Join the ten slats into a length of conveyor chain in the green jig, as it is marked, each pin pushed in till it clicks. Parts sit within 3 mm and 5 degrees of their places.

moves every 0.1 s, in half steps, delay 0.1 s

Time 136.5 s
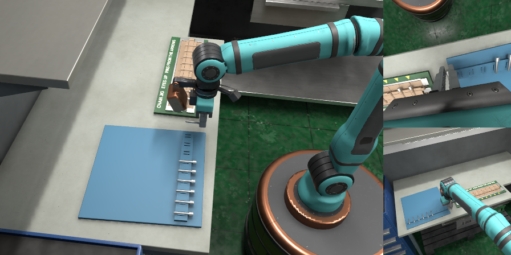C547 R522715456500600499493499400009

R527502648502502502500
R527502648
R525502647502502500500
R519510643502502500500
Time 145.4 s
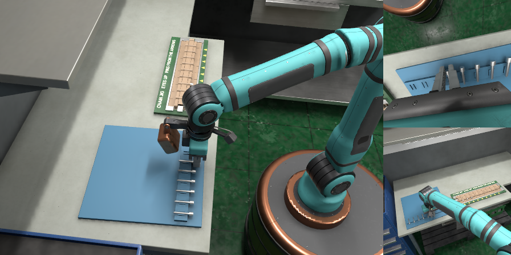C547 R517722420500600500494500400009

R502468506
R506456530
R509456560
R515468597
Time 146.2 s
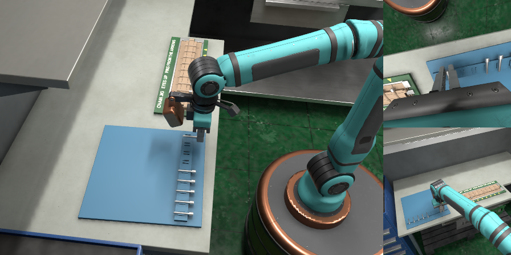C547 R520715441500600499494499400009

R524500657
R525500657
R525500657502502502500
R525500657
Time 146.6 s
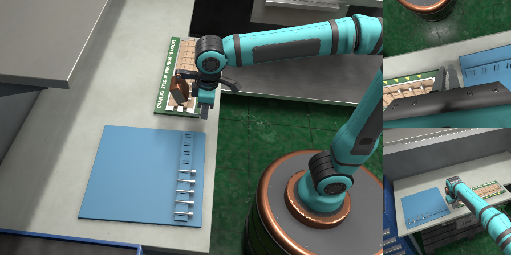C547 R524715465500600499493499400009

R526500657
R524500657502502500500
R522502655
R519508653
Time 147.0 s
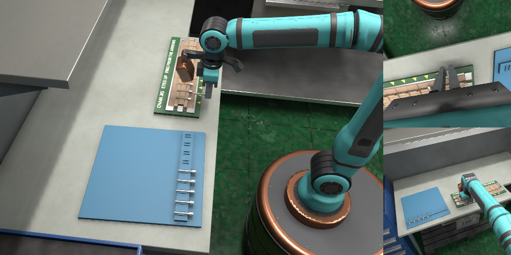C547 R527715489499600499492499400009

R514518643
R504528612
R495532577
R492526541
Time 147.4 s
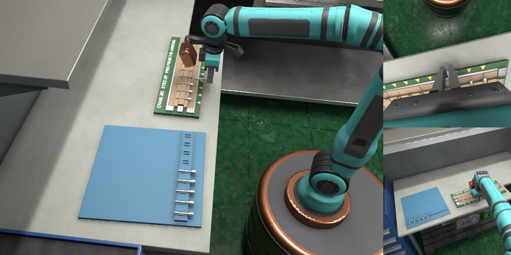C547 R529718510500600499491499400009

hold
R501506506502502500500
R502500502
hold
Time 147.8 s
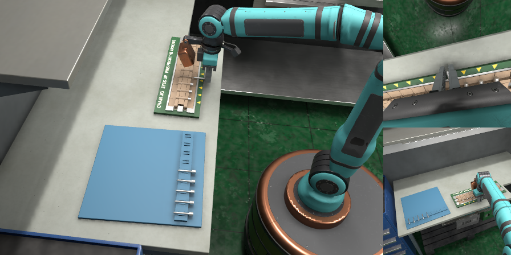C547 R528721514500600500491500400009

hold
hold
hold
R502498498
R502496496
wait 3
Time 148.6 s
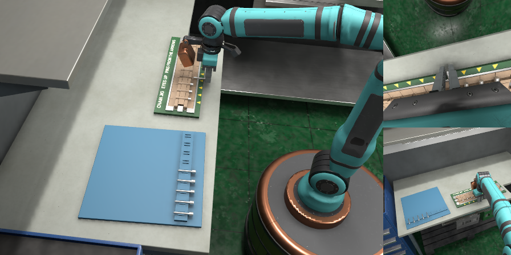C547 R528721514500600500490500400009

hold
R496498500500496500500
R488500501500494498500
R482500502
R476500502
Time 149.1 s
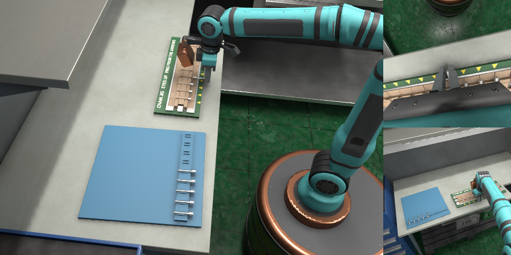C547 R527721514500600500492500400009

R472498502500498500500
R466496502
R462496503
R462498503
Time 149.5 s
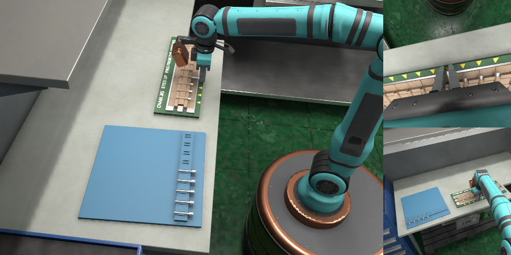C547 R522721514501600500493500400009

R466498502
R472498502
R476498502
R480498501
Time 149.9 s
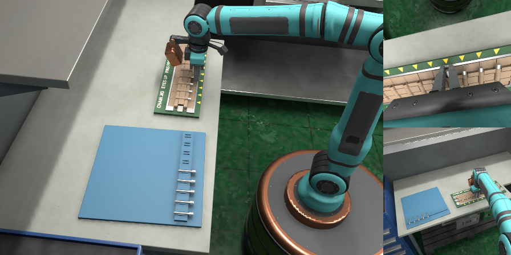C547 R517721515501600500493500400009

hold
hold
hold
hold
R500498500
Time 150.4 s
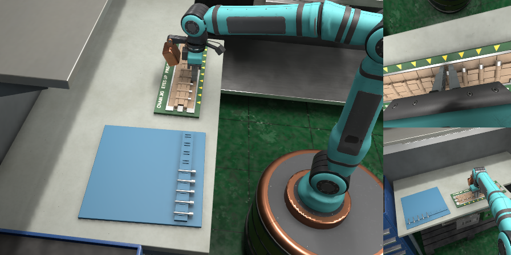C547 R516721515502600500493500400009

R504498500
hold
hold
R504498498
hold
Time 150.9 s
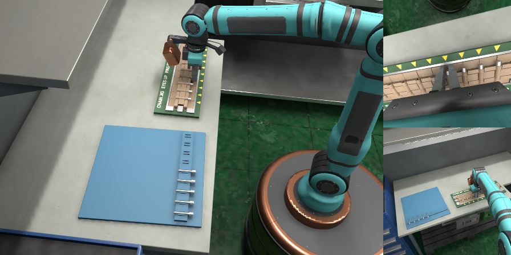C547 R516721515501600500493500400009

hold
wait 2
R504498500
hold
hold
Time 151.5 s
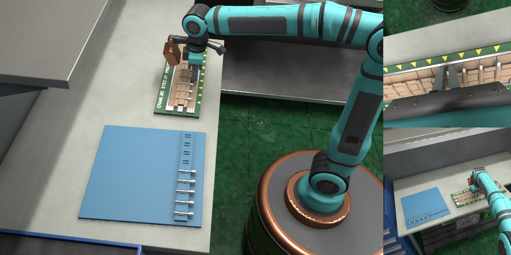C547 R516721515501600500493500400009

hold
R504498498500500500514
hold
hold
R502498500
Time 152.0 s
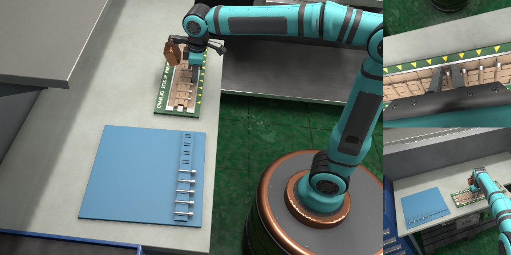C547 R516721515501600500493500400023

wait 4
R500498498
hold
hold
R502482498
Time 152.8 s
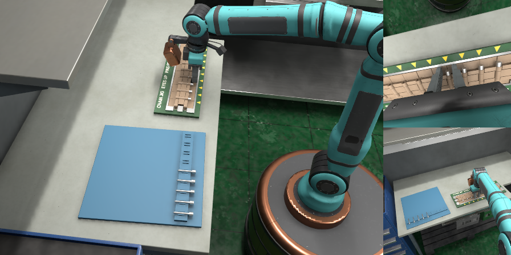C547 R516721515501600500493500400023

R502466494
R502454474
R502456446
R502466410
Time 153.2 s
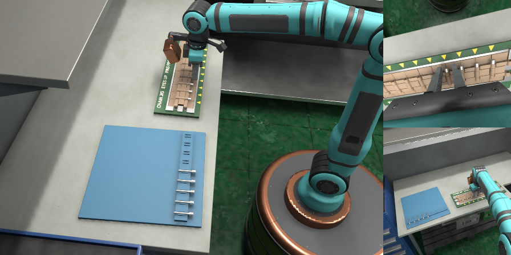C547 R516717513501600500493500400023

R504478379500498500500
R505488359
R505494351
R503498350
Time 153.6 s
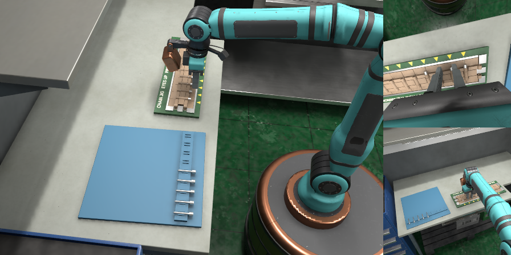C547 R516713495501600500494500400023

R503498348498498502500
R505498347
R506498347
R504498348498498500500
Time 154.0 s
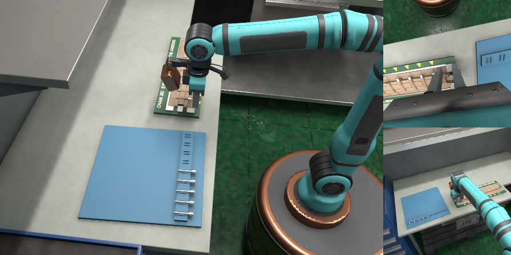C547 R516713472500600500495501400023

R503498348
R503498348498498500500
R504498348
R504498348498498500500
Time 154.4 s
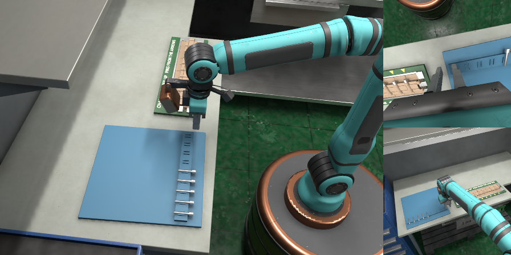C547 R517713449500600500496500400023

R504498348498498500500
R505502352
R503506360498498502500
R503512386
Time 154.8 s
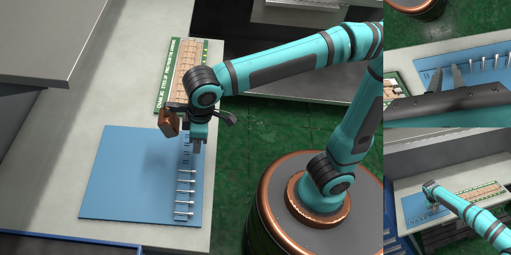C547 R517713425500600501497501400023

R502518418
R503516452
hold
hold
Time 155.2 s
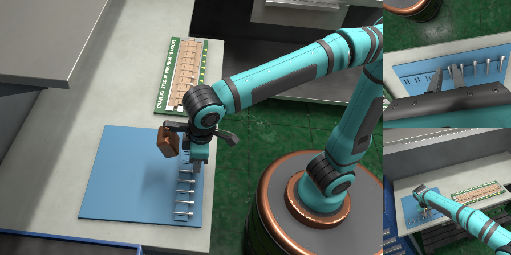C547 R517716412500600500498500400023

hold
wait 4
R500498504
hold
hold
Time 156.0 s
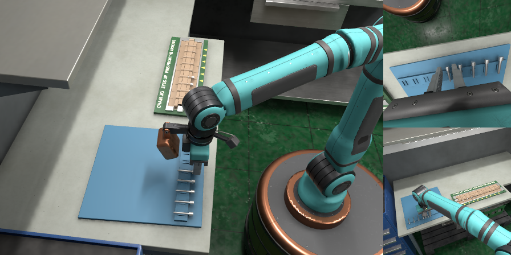C547 R517716412500600500498500400023

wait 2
R502508500500502500500
R502520500500506498500
R502528500
R500528500
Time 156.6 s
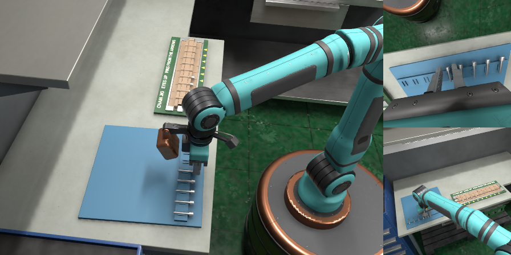C547 R517718412500600500497500400023

R500520502500502500500
R502510502
hold
hold
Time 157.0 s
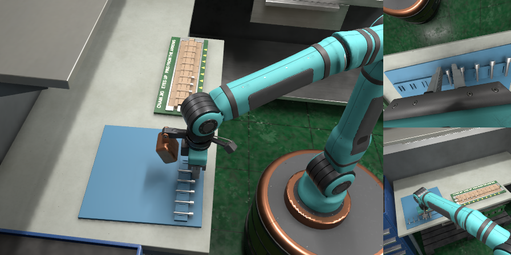C547 R517721412500600500495500400023

hold
R502498500500500500477
hold
hold
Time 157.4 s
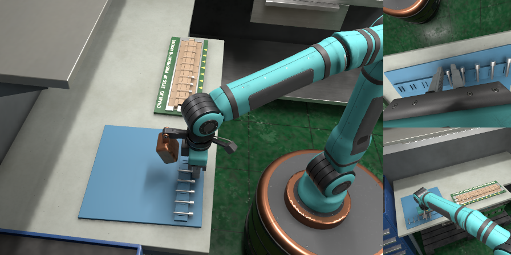C547 R517722412500600500495500400010

hold
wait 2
R500482502
R500468506
R503456526
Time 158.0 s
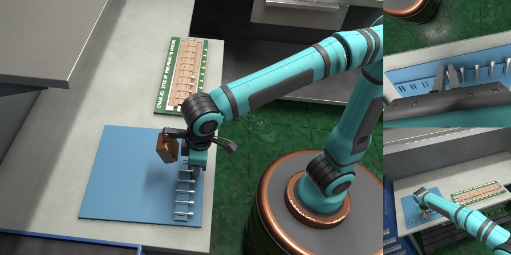C547 R517721412500600500495500400009

R509456554
R515466589
R518478619
R521490637502502500500
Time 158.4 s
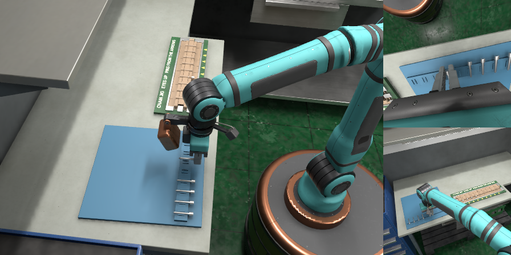C547 R518715420500600499495499400009

R520496645
R522500649
R521500649502502502500
R521500651
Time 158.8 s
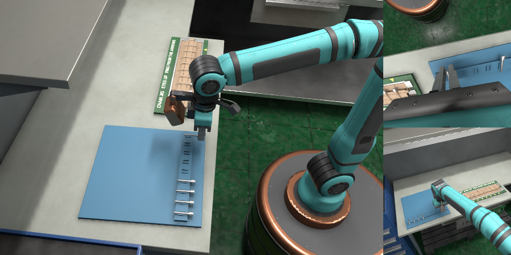C547 R521714443501600500494500400009

R522500651
R522500651
R522500651502502500500
R522500649
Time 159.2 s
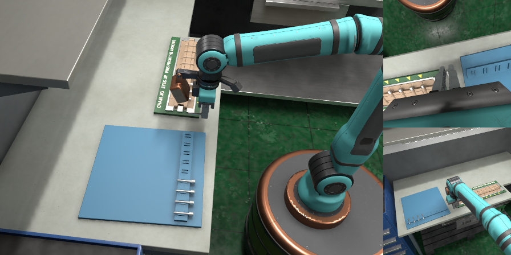C547 R524715466500600499493499400009

R523500649
R522500651
R522500651
R522500651502502500500
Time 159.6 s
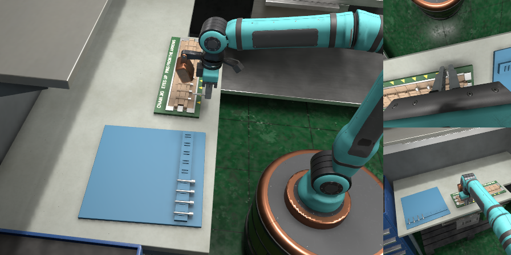C547 R527715489500600499492499400009

R520502649
R516510645
R510518636
R501528604
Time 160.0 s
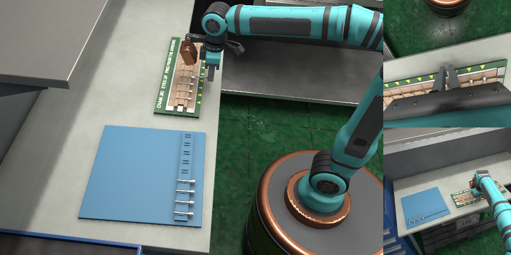C547 R530716512500600499491499400009

R492532571
R491524537
R495514516
hold
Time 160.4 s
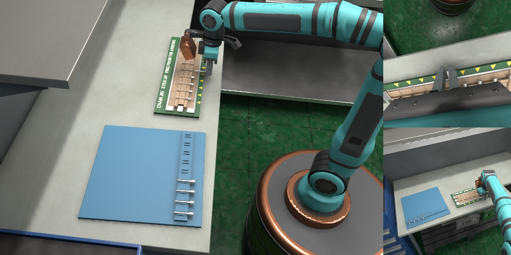C547 R529720523500600500491500400009

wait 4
R502498498
R502498496
hold
hold
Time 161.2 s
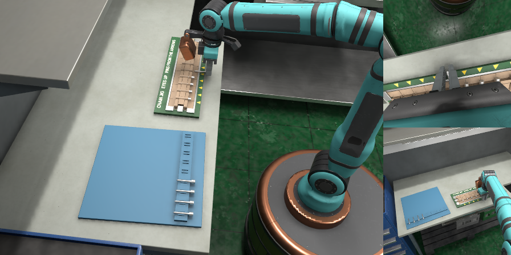C547 R529721523500600500491500400009

hold
hold
R496496498500502498500
R490496499
R482496500
